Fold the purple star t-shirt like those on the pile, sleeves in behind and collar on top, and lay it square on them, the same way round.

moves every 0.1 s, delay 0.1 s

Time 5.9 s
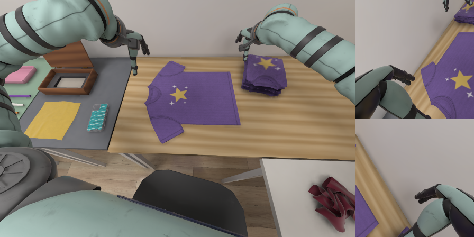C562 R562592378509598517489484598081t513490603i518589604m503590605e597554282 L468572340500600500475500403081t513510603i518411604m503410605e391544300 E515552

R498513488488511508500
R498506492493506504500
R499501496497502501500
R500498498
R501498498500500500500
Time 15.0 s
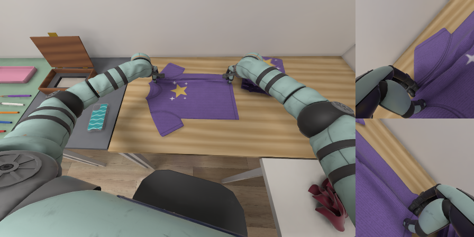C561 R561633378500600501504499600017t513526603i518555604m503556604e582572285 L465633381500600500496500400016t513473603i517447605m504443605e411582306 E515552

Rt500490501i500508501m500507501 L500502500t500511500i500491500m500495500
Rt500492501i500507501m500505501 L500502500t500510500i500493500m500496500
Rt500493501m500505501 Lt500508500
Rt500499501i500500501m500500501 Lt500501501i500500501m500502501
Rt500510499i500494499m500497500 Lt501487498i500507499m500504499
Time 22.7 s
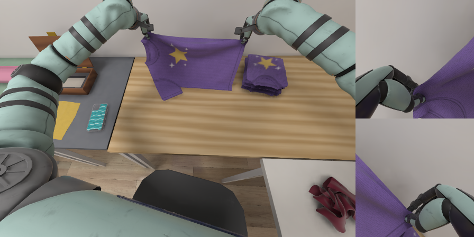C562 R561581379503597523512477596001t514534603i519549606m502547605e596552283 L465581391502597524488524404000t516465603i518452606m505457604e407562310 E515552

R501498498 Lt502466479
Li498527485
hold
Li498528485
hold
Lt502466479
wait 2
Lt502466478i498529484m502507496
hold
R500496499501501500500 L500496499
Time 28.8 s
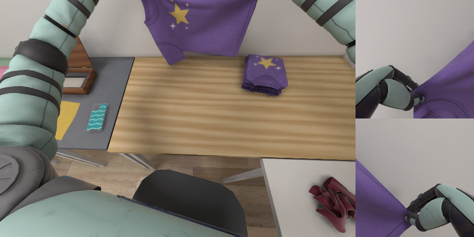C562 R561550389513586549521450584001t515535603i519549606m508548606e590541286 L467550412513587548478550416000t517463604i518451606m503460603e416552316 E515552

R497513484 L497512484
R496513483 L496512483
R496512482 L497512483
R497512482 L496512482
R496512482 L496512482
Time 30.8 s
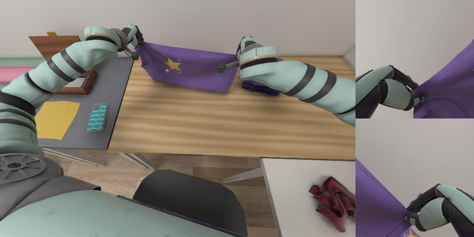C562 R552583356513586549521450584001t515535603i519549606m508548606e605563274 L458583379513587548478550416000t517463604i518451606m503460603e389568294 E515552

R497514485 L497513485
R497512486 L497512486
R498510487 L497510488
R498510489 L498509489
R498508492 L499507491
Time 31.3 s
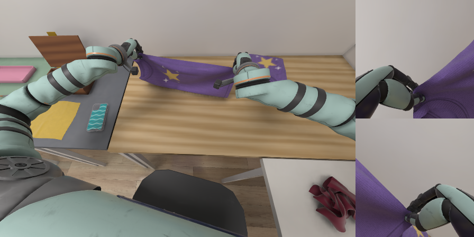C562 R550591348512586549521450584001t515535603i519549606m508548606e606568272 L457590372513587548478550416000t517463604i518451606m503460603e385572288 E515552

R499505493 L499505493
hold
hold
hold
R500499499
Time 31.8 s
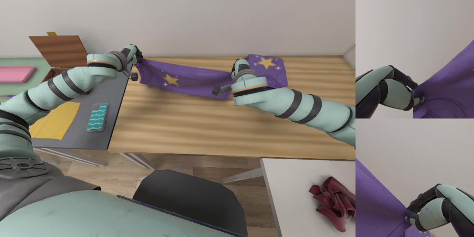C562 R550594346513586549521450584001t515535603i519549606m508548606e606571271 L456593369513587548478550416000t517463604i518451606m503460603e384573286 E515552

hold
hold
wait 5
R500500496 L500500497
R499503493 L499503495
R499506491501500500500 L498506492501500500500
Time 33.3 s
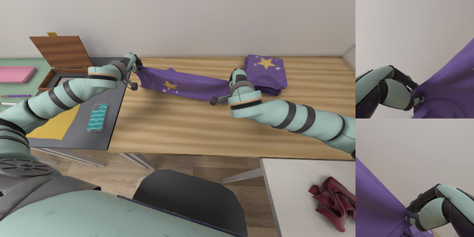C562 R548600340513586549521449583001t515535603i519549606m508548606e607575268 L454599364513586549478551417000t517463604i518451606m503460603e382576281 E515552

R497511486 L497511486
R497512485 L497511485501500500500
R497512485501500500500 L497512485
R497511485 L497511486
R498511485 L497511486501500500500
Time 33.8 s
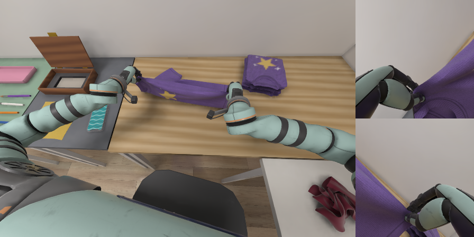C562 R546607333512585551521448583001t515535603i519549606m508548606e606582265 L453607357513585551479552417000t517463604i518451606m503460603e380580273 E515552

R498511486501500500500 L497511486
R497511486e499509496 L497511485
R496511485501500499500e498508496 L497511485501500500500
R497511485e497510494 L497511486
R497511486501500500500e498509493 L497511486501500499500
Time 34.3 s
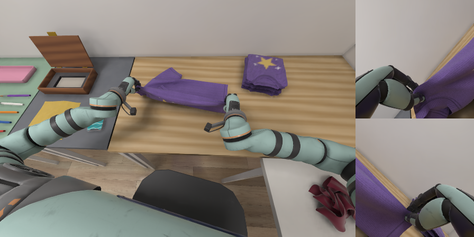C562 R545613325513585552521447582001t515535603i519549606m508548606e606587261 L451613349513585552479553418000t517463604i518451606m503460603e379584265 E515552

R497512486e498510493 L497511485501500499500
R497511485501500500500e497510493 L497511485502500500500
R497511485502500500500e497510492 L497511486
R497511486e497509492 L497511486501500500500
R497511486501500499500e497509493 L497511486
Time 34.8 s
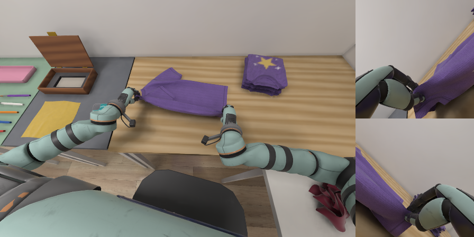C562 R543620318513583554521445581001t515535603i519549606m508548606e605593256 L449620342513583554479555419000t517463604i518451606m503460603e378588256 E515552

R497511486e497509493 L497510486501500500500
R497510487501500500500e497508493 L497509487
R498508489e497506494 L498508488501500500500
R499506490e498505495 L498507491
R499504493501500500500e498504497 L499504493501500500500
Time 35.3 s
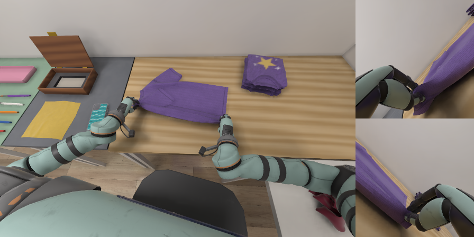C562 R541627311514582555520443580001t515535603i519549606m508548606e603598252 L447627335514582555479557420000t517463604i518451606m503460603e379591247 E515552

R499502496e498502499
R500500498 L500499498
L500499499
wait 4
R500499500
hold
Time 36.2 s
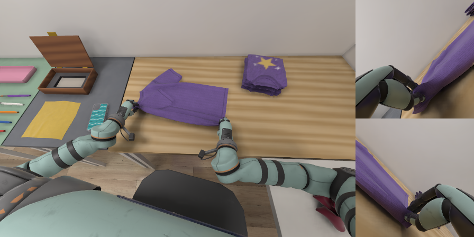C562 R541628309514582556520443579001t515535603i519549606m508548606e603598252 L447628334514582556479557421000t517463604i518451606m503460603e379592244 E515552

R501499499
hold
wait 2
R500499498 L500498498
R499499496 L499499496
R499499495 L499499495
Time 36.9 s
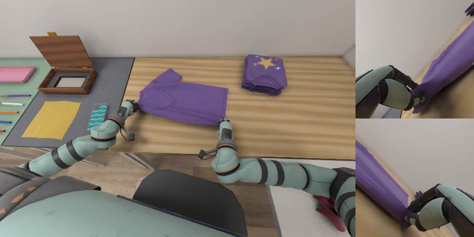C562 R541628309514582556520443579001t515535603i519549606m508548606e603599251 L447628333514582556479557421000t517463604i518451606m503460603e379591244 E515552

R499499494 L500499494500499499500
R499499494500501500500 L500499494
R499499495 L499499495
R500499496 L499499496
R500499496 L499499496
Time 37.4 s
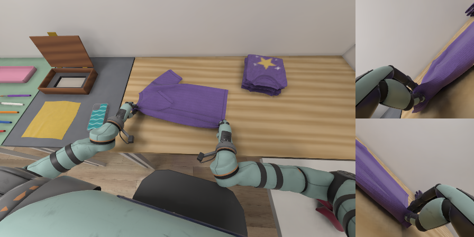C562 R540628307514582556521443579001t515535603i519549606m508548606e602600250 L446628331514582556481557420000t517463604i518451606m503460603e379592241 E515552

R500499497
L500498498
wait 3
Rt503532480 Lt502467479i498529485
Rt501522488i498482491m496492495 Lt500478487i499520490m501501498
Rt498500499i499499498m496504499 Lt497501498i500502497m500488501
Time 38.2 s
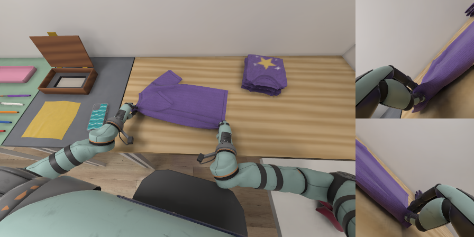C562 R540629306514582556521443579001t515535603i519549606m508548606e602601249 L446629330514582556481557420000t517463604i518450607m503460603e379591240 E515552

Rt498483501i501512499m497514500 Lt496519501i501489499m500484502
Rt499480501i503514500m499514500 Lt496522501i502487499m500480502
Rt499481501i502513500m499511500 Lt497520501i501487500m500486501
Rt500492500i500505500m499504499 Lt499509500i500494500m500493501
Rt500498500m500501500 Lt500502500i500499500
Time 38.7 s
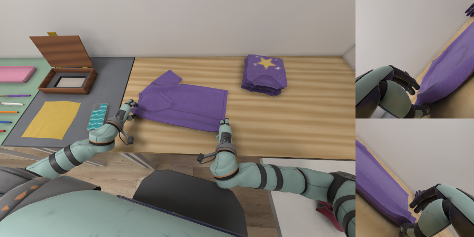C562 R540629306514582556521443579035t513516604i518563605m504563605e602601249 L446628330514582556481557420034t512484604i518437605m503438605e379591240 E515552

Ri500499500
Ri500499500
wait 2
R501497495499500500500t500499500i500501500m500501500 L498497496i500499500
R502494490 L495494493499501500500
R504491488499499500500 L493491491498501501500
R505489488498499500500e507496496 L492489491498500501500e489481501
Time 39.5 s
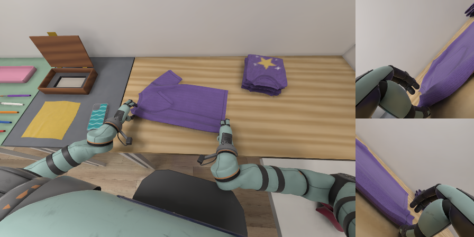C562 R540628304514583555521444580036t513515604i518563605m504564605e603601248 L445628329514582555480557420035t512484604i518437605m503437606e378589239 E515552

R506487491495500501500e507495497 L492487495496500501500t500501500e487476508
R507485495493500502500e507495498 L492485500494500502500
R506483498492500502500e506496499 L493482501492500502500
R506481499492500502500e503498499 L495481501491500503500
R504482500492500502500e500499501 L498482501492500503500
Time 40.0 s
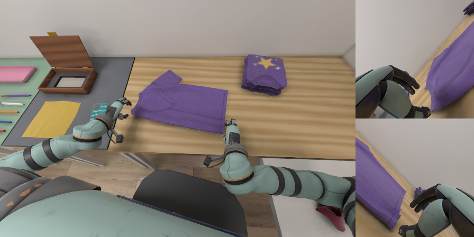C562 R543621301512588546521453586037t513515604i518564605m504564605e607599246 L440621327512588547478548415036t512485604i518436605m503437606e371575245 E515552

R502483501493500502500e497501503 L500483502493500502500
R502483504493500502500e495501505 L501483504493500502500
R503484507494501501500e495500507 L502483507493500502500
R503485510494500501500 L504484511493500502500
R503485513494500502500 L504485513494500502500
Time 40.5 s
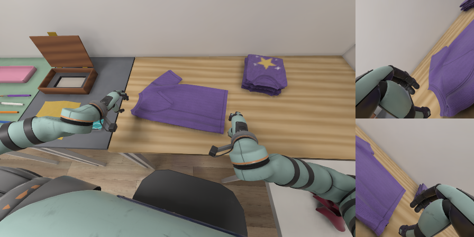C562 R545612302509594533523466591037t513515604i518564605m504564605e605599248 L440612329509594533477534409036t512485604i518436605m503437606e368559257 E515552

R504486514494500502500 L504486514494500502500
R505487515494500501500 L504486514494500502500
R504490513495500501500 L504488512495500501500
R503492509497501501500 L504491509497500500500
R502494504 L502494505
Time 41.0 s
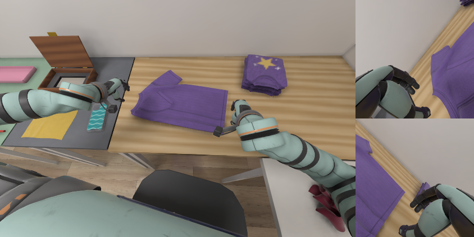C562 R546606310506598521523478595037t513515604i518564605m504564605e603597254 L442606336506597522476522406036t512485604i518436605m503437606e371549268 E515552

R501497500500500500500 L501497500499500500500
hold
hold
R501499503 L503498504
R502499508499500501500t500505500i500497500m500498500 L507499510500500501500t501495500i500502500m500502499
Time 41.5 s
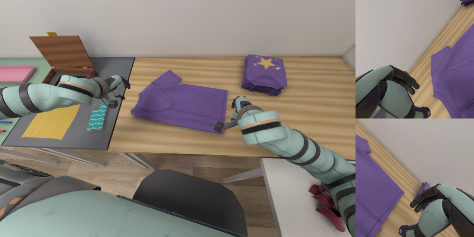C562 R547605311506598520524479595037t513515604i518564605m504564605e603596255 L442605338505598520476521405036t512485604i518436605m503437606e372549270 E515552

R502499513498500501500t500501500i500499500m500499500 L511499516499500501500t500499500i500501500m500500499
R502499516498500501500t500506499i500496499m500498499e502490510 L515499519498500501500
R503499518498500501500t500499500i500501500m500499500 L518499522497500501500t500501500m500499500
R503499519498500501500 L519499524
R503500520498500501500m500501501 L519499524498500500500
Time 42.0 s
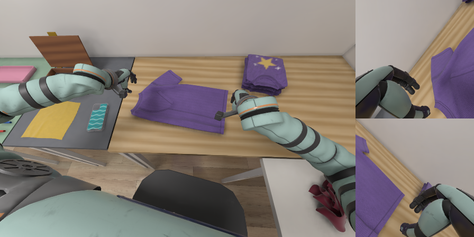C562 R547605319505599516524483596030t513519604i518561605m504562605e603592259 L448605347504599517476517404034t512484604i518437605m503437605e377560280 E515552

R503501520497500501500 L519499524497500500500
R503500519498500501500 L519500524498500501500
R503501519498500501500 L519501523498500501500
R503501520498500501500 L519501523498500501500
R503502520498500501500 L518501523498500501500
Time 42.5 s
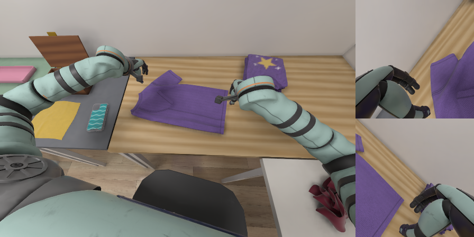C562 R549607330503599511525489596034t513517604i518563605m504563606e601589264 L459607361503599511475511404034t512484604i518437605m503437605e389570293 E515552

R503502520498500501500 L518502524498500500500
R503503520498499501500 L519503524498500500500
R503505521498499501500 L520505524498499501500
R504507522498499501500 L520507524498499501500
R504509522498500501500 L519509523498499500500
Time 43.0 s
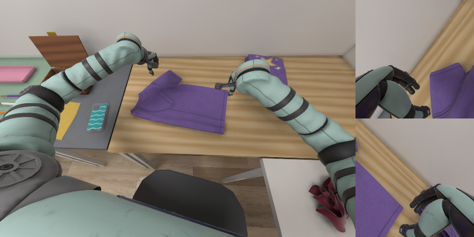C562 R550609342501600506524494597034t513517604i518563605m504563606e598586269 L469609375501600505475505403034t512484604i518437605m503437605e404574304 E515552

R503511520498500501500 L518511523499499500500
R503513517498499501500 L516512521499499501500
R502514515498499500500 L514513518498499501500
R502516511 L511516515
R502516508 L507518512
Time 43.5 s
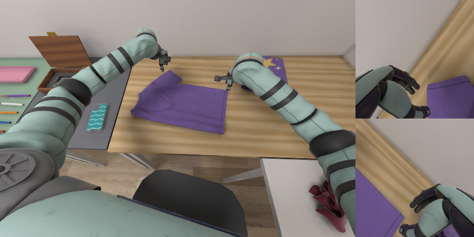C562 R551617353500600500523500597034t513517604i518563605m504563606e593584273 L479616387500600500476500403034t512484604i518437605m503437605e420576312 E515552

R501515505 L504515508
R500512502 L502512504
R500506500 L501506501
L500501500
hold
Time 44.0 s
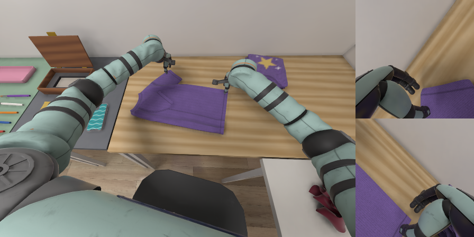C562 R552624356500600500523500597034t513517604i518563605m504563606e591586273 L481624392499600500477500403034t512484604i518437605m503437605e427578313 E515552

R500498498500500501500
hold
hold
R500501499 L500500498
R500503499 L499502498
